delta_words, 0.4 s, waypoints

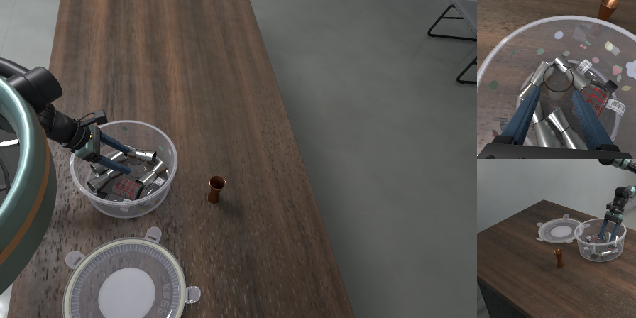R -160 793 520, 63 76 15, 22 1 -98, 54. Camera 1706, 14 81 57, 98 -17 0

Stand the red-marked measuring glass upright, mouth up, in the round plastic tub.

R left 29 up 16 near 18 cw 22 tipleft 7
